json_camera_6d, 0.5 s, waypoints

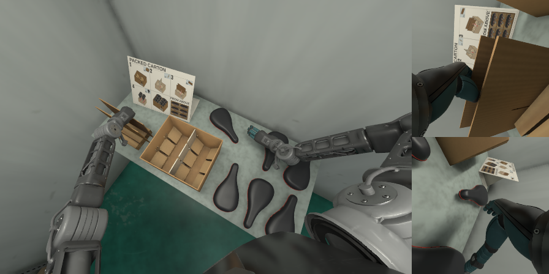R 304 -2 836, 31 -21 93, -87 -46 19, 96, tips 15 -26 115, 21 120 115, 4 120 117, -13 121 113. L -428 -114 820, -52 -15 84, -61 75 -25, 0, tips 25 -39 125, 21 -53 125, 4 -53 124, -10 -40 66. Base. Head -30 68. Camera 895, 0 -38 -93
{"right": {"position": [0.304, -0.002, 0.836], "rotation": [-0.390, 0.863, 0.322, -0.868, -0.462, 0.185], "gripper": 0.096, "thumb": [0.015, -0.026, 0.115], "index": [0.021, 0.120, 0.115], "middle": [0.004, 0.120, 0.117], "ring": [-0.013, 0.121, 0.113]}, "left": {"position": [-0.428, -0.114, 0.820], "rotation": [0.597, 0.644, 0.479, -0.613, 0.751, -0.246], "gripper": 0.000, "thumb": [0.025, -0.039, 0.125], "index": [0.021, -0.053, 0.125], "middle": [0.004, -0.053, 0.124], "ring": [-0.010, -0.040, 0.066]}, "base": [0.000, 0.000, 0.000], "head": [-0.528, 1.186]}

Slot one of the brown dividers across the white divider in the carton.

{"right": {"position": [0.304, -0.002, 0.836], "rotation": [-0.390, 0.863, 0.322, -0.867, -0.462, 0.185], "gripper": 0.096, "thumb": [0.016, -0.027, 0.115], "index": [0.021, 0.120, 0.116], "middle": [0.004, 0.121, 0.117], "ring": [-0.013, 0.121, 0.113]}, "left": {"position": [-0.429, -0.148, 0.736], "rotation": [0.598, 0.642, 0.480, -0.612, 0.752, -0.244], "gripper": 0.000, "thumb": [0.024, -0.045, 0.124], "index": [0.021, -0.051, 0.124], "middle": [0.004, -0.052, 0.124], "ring": [-0.010, -0.040, 0.065]}, "base": [0.000, 0.000, 0.000], "head": [-0.531, 1.186]}
